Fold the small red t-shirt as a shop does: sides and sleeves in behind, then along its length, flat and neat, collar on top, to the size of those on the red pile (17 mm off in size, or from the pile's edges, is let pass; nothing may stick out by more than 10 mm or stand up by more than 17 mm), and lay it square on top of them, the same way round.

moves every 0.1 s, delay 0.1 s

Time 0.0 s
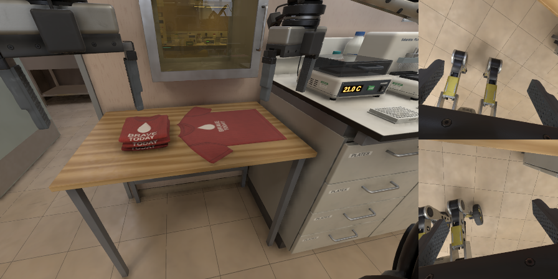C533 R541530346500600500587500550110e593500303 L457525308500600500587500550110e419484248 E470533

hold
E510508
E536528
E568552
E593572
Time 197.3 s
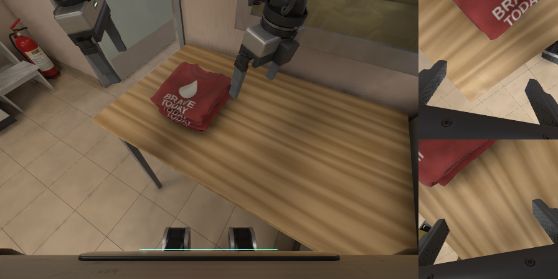C556 R524565333488599507580506559110e594507295 L446557344511599507514506401104e391519289 E500556

L496498506497495501500
L497498506497496500500
L497497505497497501500
L497498505498497501500
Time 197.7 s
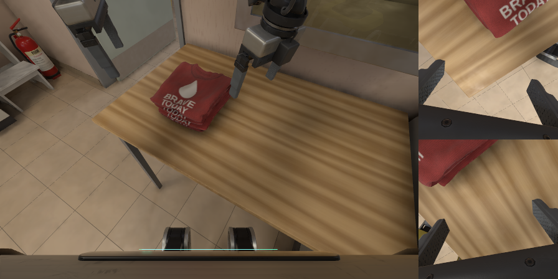C556 R524565333488599507580506559110e594507295 L445556347510599503520501402109e394518291 E500556

L499499503
hold
hold
L501501498501499499500
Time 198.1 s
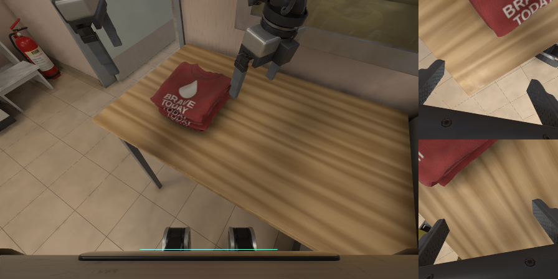C556 R524565333488599507580506559110e594507295 L444556347509600502521500402109e394518292 E500556

L502502496502498499500
L502503495502497499500
L503504494502496499500
L503504494502495499500
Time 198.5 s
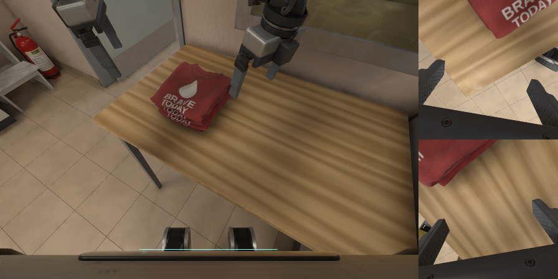C556 R524565333488599507580506559110e594507295 L445557345511599506526503403109e392519290 E500556

L503504494502495498500
L503504494503495498500
L503505493503495498500
L504505493503495498500
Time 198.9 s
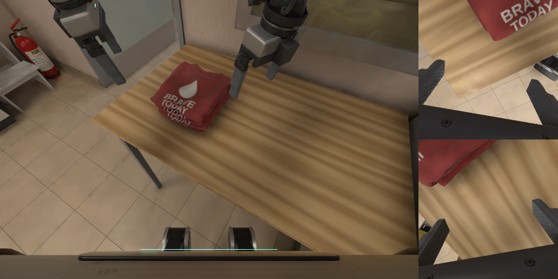C556 R524565333488599507580506559110e594507295 L447559342513599511533506406109e389520287 E500556

L504505493503495498500
L504506492503495498500
L504506492503494498500
L504506493503494497500
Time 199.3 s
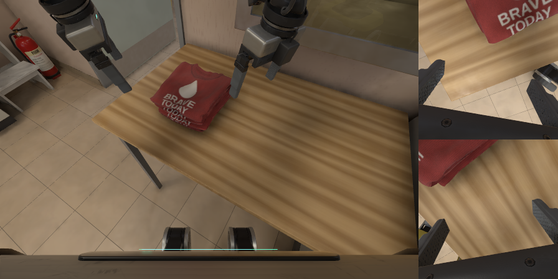C556 R524565333488599507580506559110e594507295 L448562339514598517541510409109e386521284 E500556

L505507493503494497500
L505507493503494497500
L505507493504494496500e494501492
L505507493504494496500e493501491
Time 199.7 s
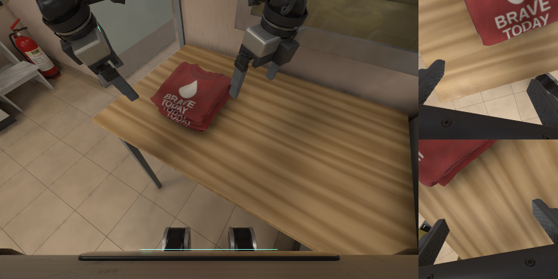C556 R524565333488599507580506559110e594507295 L450565336517596523550512414109e383523281 E500556

L505508493504494496500
L505508494504494496500
L506507494504494496500
L506508494504494496500
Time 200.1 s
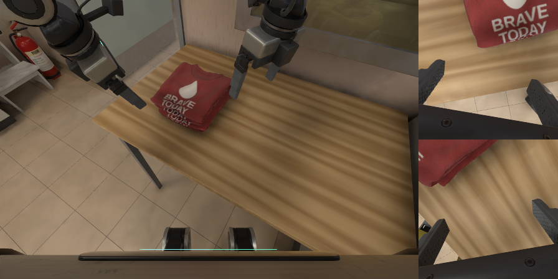C556 R524566333488599507580506559110e594507295 L453568333520593531559514420109e381525278 E500556

L506508494503494495500
L506508495503494495500
L506508496504494495500
L507509496504494495500
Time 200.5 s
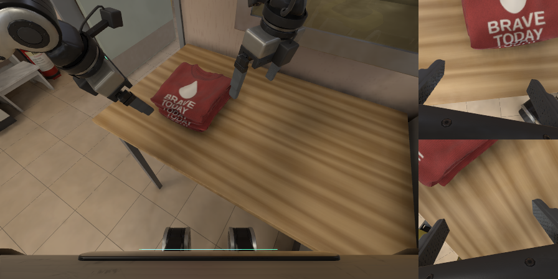C556 R524566333488599507580506559110e594507295 L455572331524589538567513427109e379527275 E500556

L506509496504495495500
L506509496504495495500
L506508496504495495500
L506508497504495495500
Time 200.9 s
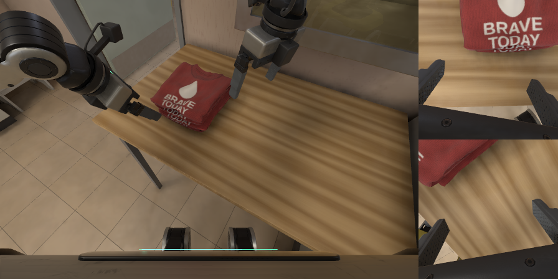C556 R524566333488599507580506559110e594507295 L458575329527585544573512432109e378529273 E500556

L506508497504495495500
L506509497504496494500
L506509497504496494500
L505509497504496495500
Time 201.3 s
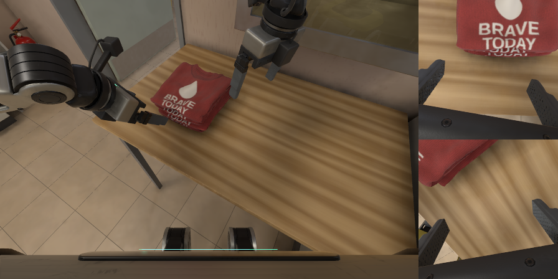C556 R524566333488599507580506559110e594507295 L461579328531579552579510439109e378533271 E500556

L506508498503496495500
L505508498503496495500
L505507498504497495500
L505507498504497495500
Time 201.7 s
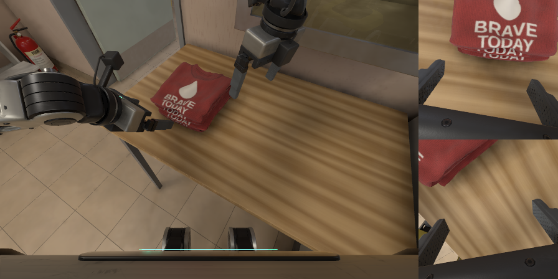C556 R524566333488599507580506559110e594507295 L463583327533574558583507444109e377537270 E500556

L505507498503497495500
L505507499503498495500
L504507499503498496500
L503507499503498496500
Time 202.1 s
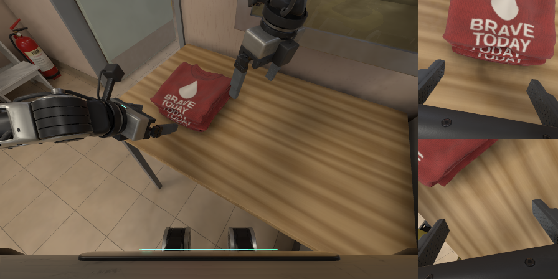C556 R524566333488599507580506559110e594507295 L465585327536569563585503447109e377539269 E500556

L503506499502498496500
L503505499502498497500
L503504499502499497500e502502501
L502503499
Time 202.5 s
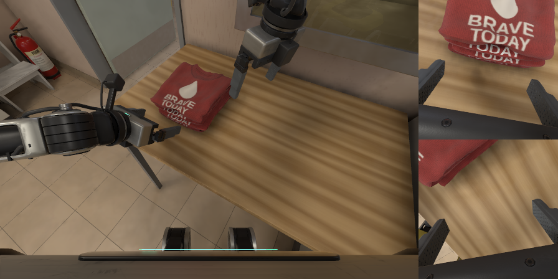C556 R524565333488599507580506559110e594507295 L466588326538565566587500450109e378542268 E500556

hold
hold
hold
L500497501498499501500
L501494502497499502500
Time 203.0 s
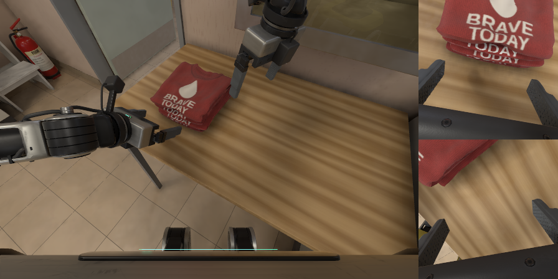C556 R524565333488599507580506559110e594507295 L466588326538565566587500450109e378542268 E500556

L502492502496500503500
L501492502495500503500
L502491503494500503500
L502491503494500503500
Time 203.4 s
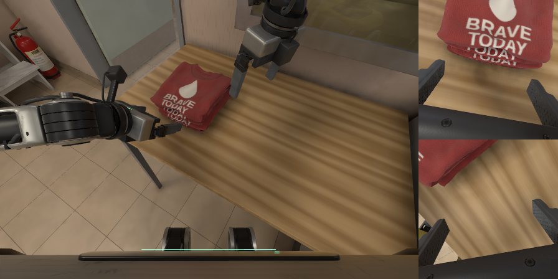C556 R524565333488599507580506559110e594507295 L467585327535570562587500450109e379540271 E500556

L502491503493500504500
L503491503493500504500
L503491505493500504500
L503492505492500504500
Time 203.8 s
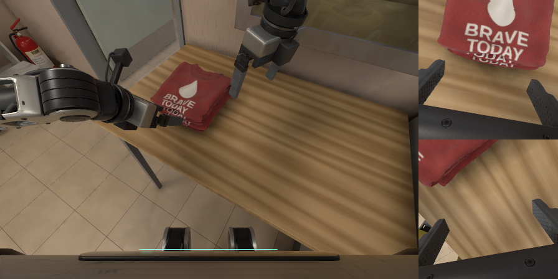C556 R524565333488599507580506559110e594507295 L468581328531578554587500450109e383536278 E500556

L504493505492500505500
L504494506492500505500
L504495507492500505500
L505496508491500505500
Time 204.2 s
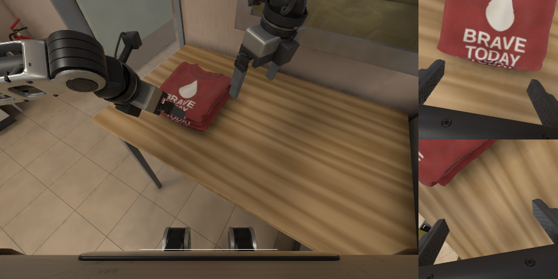C556 R524565333488599507580506559110e594507295 L470578331525586544587500450109e388533286 E500556

L506496509491500505500
L506496510491500505500
L506497511491500505500
L506497512491500505500
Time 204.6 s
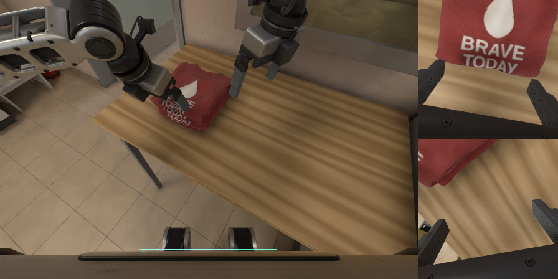C556 R524565333488599507580506559110e594507295 L472576335518593532587500450109e396530293 E500556

L507497512491500505500
L507498511492500505500
L507499511493500504500
L506499511493500504500
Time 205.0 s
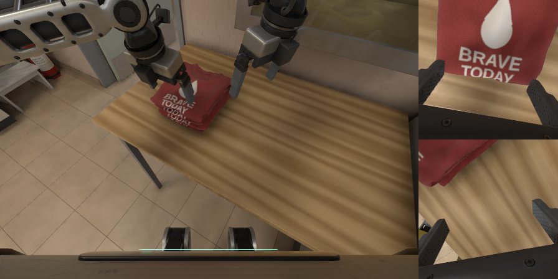C556 R524565333488599507580506559110e594507295 L475575340511598519587500450109e405528300 E500556

L505500511494500504500
L505501510494500504500
L505502509495500503500
L505504509496500502500e515495507
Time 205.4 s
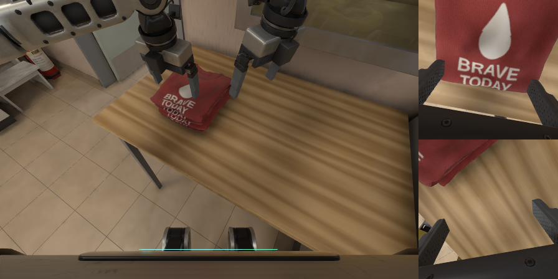C556 R524565333488599507580506559110e594507295 L478575344505599509587500450109e413527304 E500556

L505505508496500502500e513497505
L504505507497500502500
L504506506497500502500
L503507507497500502500
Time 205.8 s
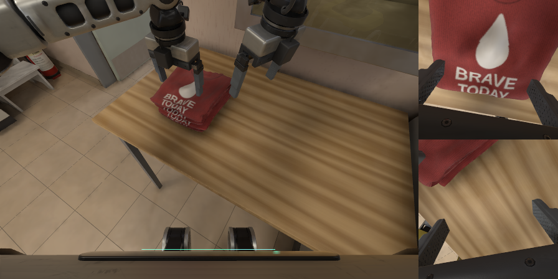C556 R524565333488599507580506559110e594507295 L480577348502600504587500450109e419527306 E500556

L504505506498500501500
L503505505498500501500
L501504503
L501504501
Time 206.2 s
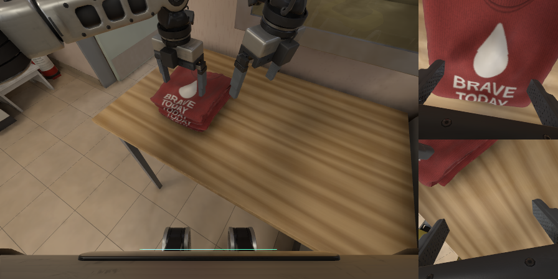C556 R524565333488599507580506559110e594507295 L481579350500600500587500450109e423527307 E500556

L500505500
L500506500
L500507500
L500507500
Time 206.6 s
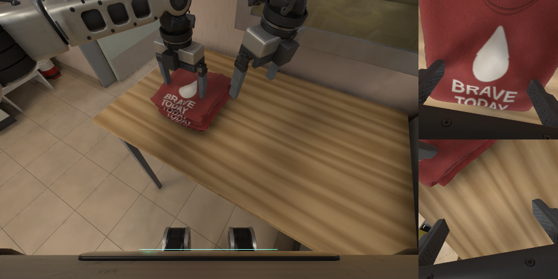C556 R524565333488599507580506559110e594507295 L481582350500600500587500450109e423529307 E500556

L500507500
L500507500
L500507500
L500507500
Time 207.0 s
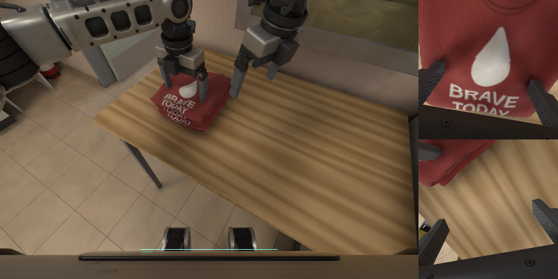C556 R524565333488599507580506559110e594507295 L481585350500600500587500450109e423530307 E500556

L500507500
L500506500
L500505500
L500504500
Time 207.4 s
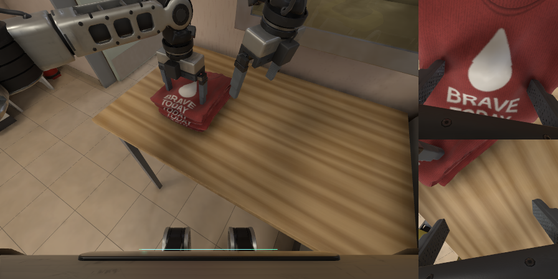C556 R524565333488599507580506559110e594507295 L481588350500600500587500450109e423532307 E500556

L499503500
hold
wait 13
L500499500
L500495500
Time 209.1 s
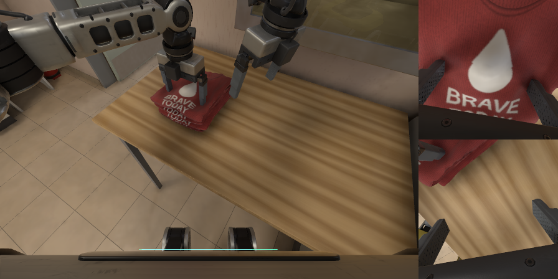C556 R524565333488599507580506559110e594507295 L481588350500600500587500450109e423532307 E500556

L500492500
L500490500
L500489500
L500489500
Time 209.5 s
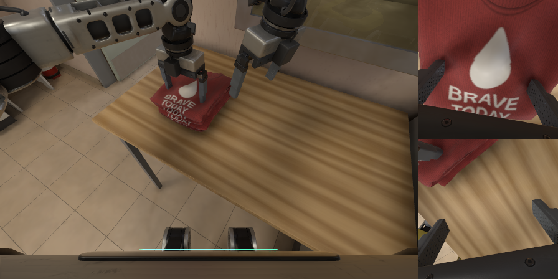C556 R524565333488599507580506559110e594507295 L481585350500600500587500450109e423531307 E500556

L499490500
L500491500500500500489
L500495501
L499498502500500500481
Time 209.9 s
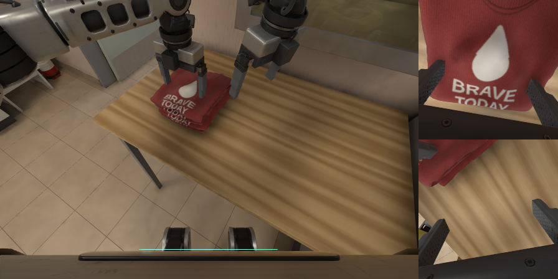C556 R524565333488599507580506559110e594507295 L481580350500600500587500450098e423528307 E500556

L499500503
L499499504500500500479
L499499504
L498499504500500500482
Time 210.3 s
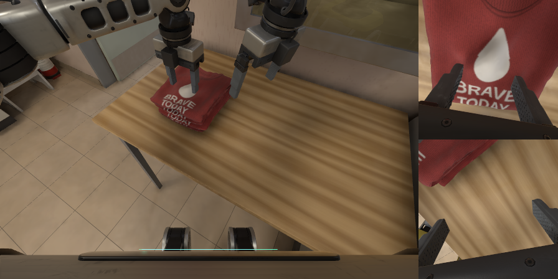C556 R524565333488599507580506559110e594507295 L481580352500600500587500450058e424528307 E500556

L498500503
L499500503500500500487
L499500503
L499499502
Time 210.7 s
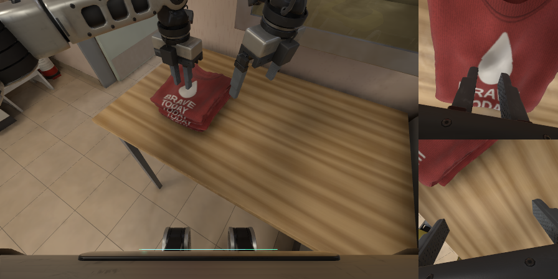C556 R524565333488599507580506559110e594507295 L480580353500600500587500450027e424528308 E500556

hold
hold
hold
L500502501
L500504501
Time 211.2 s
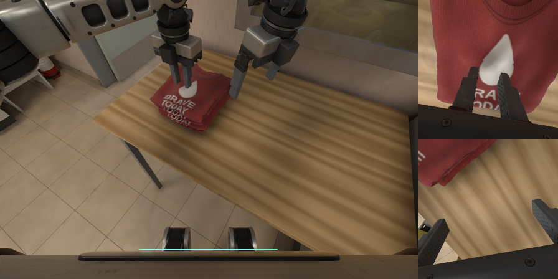C556 R524565333488599507580506559110e594507295 L480580353500600500587500450027e424528308 E500556

L500506500
L500507499
L500508500
L500508500
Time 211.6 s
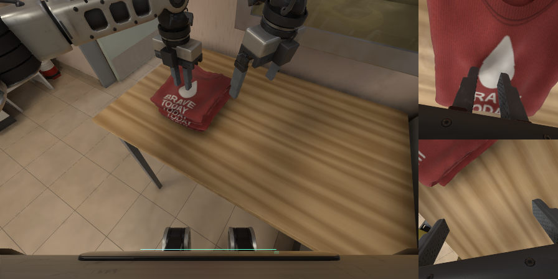C556 R524565333488599507580506559110e594507295 L480582353500600500587500450027e424530307 E500556

L500507500e500501500
L500507500
L500507500
L500508500
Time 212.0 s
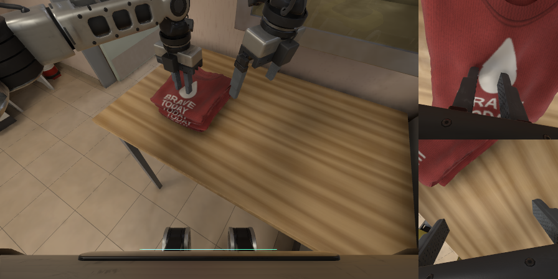C556 R524565333488599507580506559110e594507295 L480586353500600500587500450027e424531307 E500556

L500506500
L500505500
hold
hold
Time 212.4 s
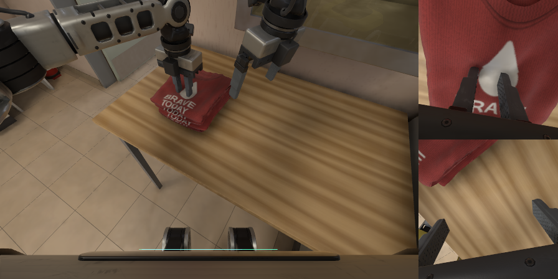C556 R524565333488599507580506559110e594507295 L480588353500600500587500450026e424532307 E500556

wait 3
L500498500
L500495500
L500493500
L500491500
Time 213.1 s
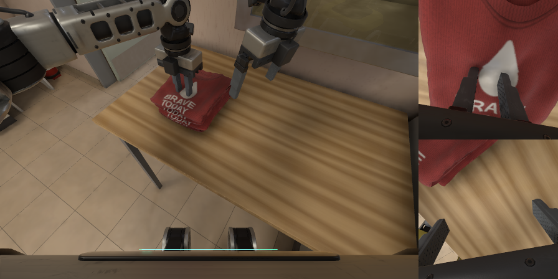C556 R524565333488599507580506559110e594507295 L480586353500600500587500450027e424531307 E500556

L500490500501500500500
L499490499
L499491499
L499492499501500499500
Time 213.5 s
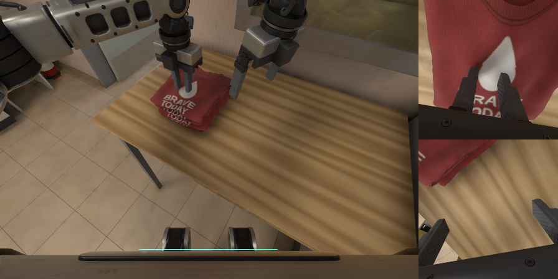C556 R524565333488599507580506559110e594507295 L480582353500600501587500450027e424529307 E500556

L500492499
L499493498501500499508
L498493496502500499500
L497494494503500499511
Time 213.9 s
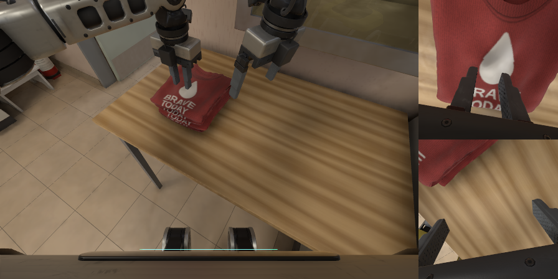C556 R524565333488599507580506559110e594507295 L479579352502600502587500450035e421528307 E500556

L497494492503500498500e485494495
L497494490504500497512e483494494
L495494488504499498500e482498493
L495495488505500497509
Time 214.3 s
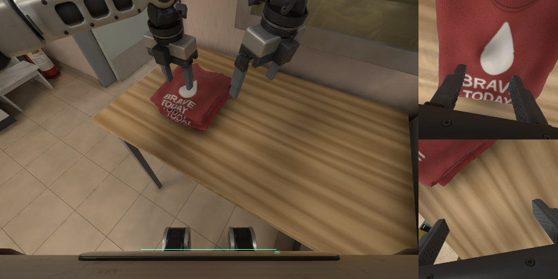C556 R524565333488599507580506559110e594507295 L478576348505600508587500450058e414526304 E500556

L495497489505500497500
L495498489505500497507
L495500489505500497500
L495501489505500497506
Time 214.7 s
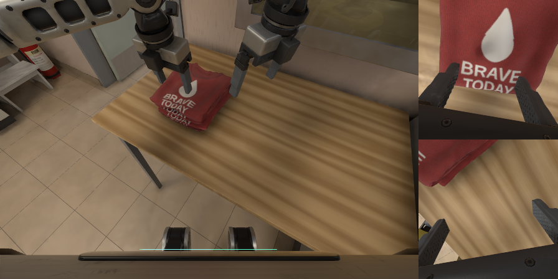C556 R524564333488599507580506559110e594506294 L476574344509598516587500450074e406526300 E500556

L495501489506500497500
L495501489507500496505
L494502489507500496500
L494503489506500496506
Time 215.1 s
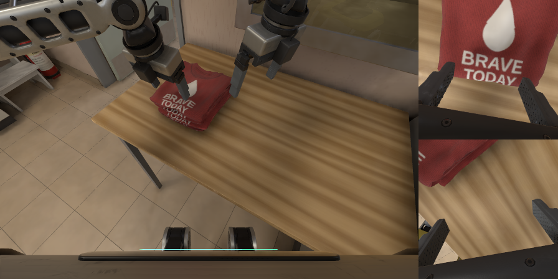C556 R524565333488599507580506559110e594506294 L473575339514596526587500450085e398528295 E500556

L495503489507500496500
L495503490507500496504
L495503490507500496500
L495503491507500496503
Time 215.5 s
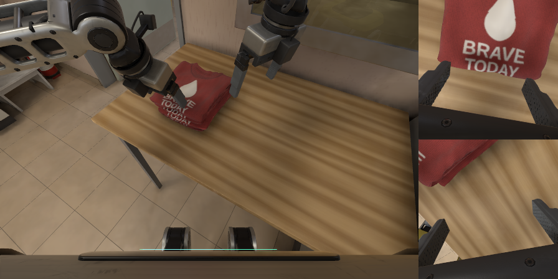C556 R524565333488599507580506559110e594506295 L471576335519592534587500451095e393530291 E500556

L496504492507500496500
L496504493507500496503
L497504494507500496500
L497504495507500496503
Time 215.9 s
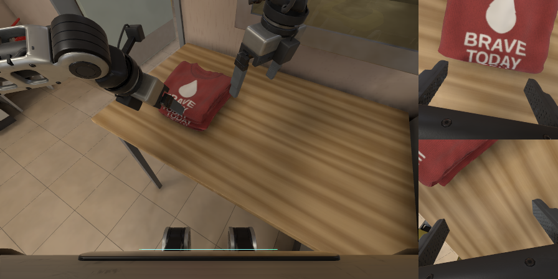C556 R524565333488599507580506559110e594506294 L469577331526585545587500451101e386533283 E500556

L497505495507500496500
L497506495506500496500
L497508496506500497500
L498508496506500497504
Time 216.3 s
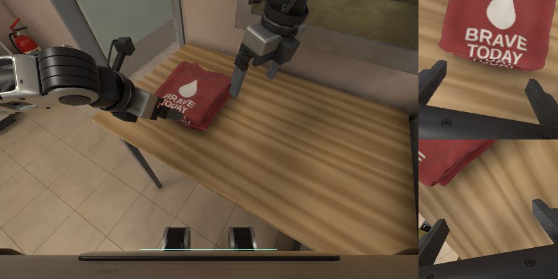C556 R524565333488599507580506559110e594506294 L468580329530579553587500451104e382536277 E500556

L498508497506500497500
L498508497506500497500
L499508497505500497500
L499507497505500497500
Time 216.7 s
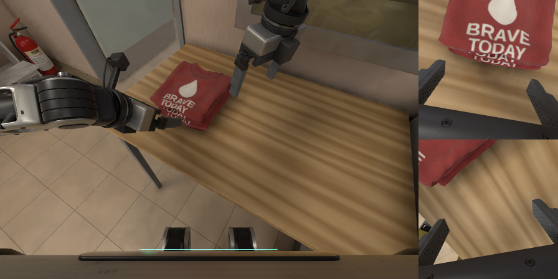C556 R524565333488599507580506559110e594506294 L467583327534572560587500451108e379539273 E500556

L499507498505500497500
L499507499504500497500
L499507499504500498500
L499506499504500498500
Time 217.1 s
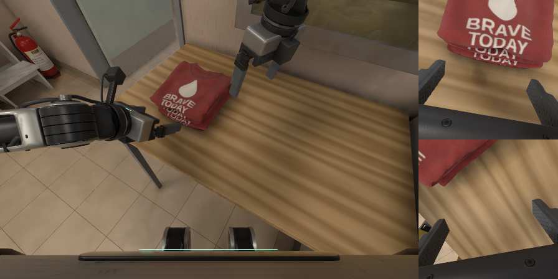C556 R524565333488599507580506559110e594506294 L467586326537566565587500451108e378541269 E500556

hold
hold
hold
R500498498 L498497500499501501500
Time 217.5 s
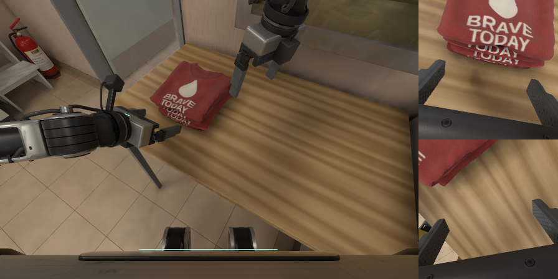C556 R524565333488599507580506559110e594506294 L467587326538564567587500451108e378542268 E500556

R501496496500501500500 L497493500498502503500
R501494494500502501500 L496491500497502503500
R501494493500502501500 L495490501497502503500e498486501
R502493492500502501500 L495488501496503504500
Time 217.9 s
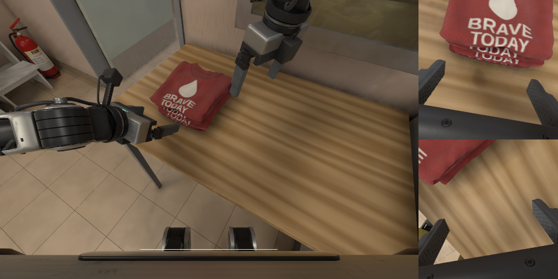C556 R524563331487599507581506558110e595505293 L465585326537568564586501448108e377538268 E500556

R502493492500503501500 L494488500496503504500
R502493491499503501500 L494487500496503504500
R501491491500503501500 L493486501496503505500
R502491491500502501500 L493485502495503505500
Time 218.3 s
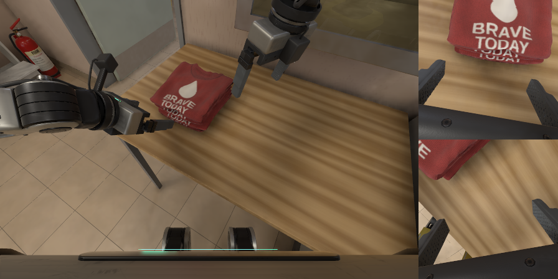C556 R525560328486599508584508554110e598504291 L463579326536573558583503444108e376533268 E500556

R502491490500503501500 L492485501495503505500
R502491490500503501500 L492484501495503505500
R502491490500503502500 L492484501495503506500
R502491489499503502500 L492483501495503506500
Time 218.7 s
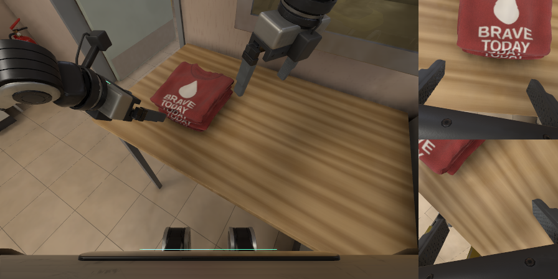C556 R526556323485598509586509551110e600503288 L459573327532580550580506440108e376528269 E500556

R502490489500503501500 L492483501495504506500
R502490489500503501500 L492483501495504505500
R502491489500503501500 L492483501495503505500
R502490489500503501500 L492484500494503506500
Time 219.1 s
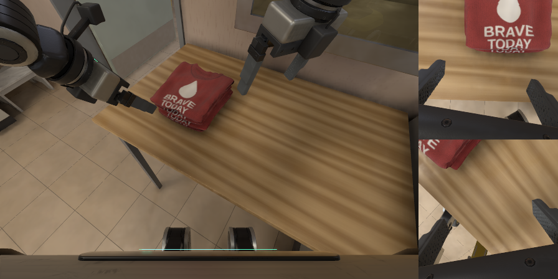C556 R527552319483598509588511547110e603502285 L456565327528586542576507435108e377524271 E500556

R502490489500503502500 L492484500494503506500
R502491490500503502500 L492484500495503505500
R502492490499503501500 L492484501496504505500
R501491491499503501500 L492484501496503505500
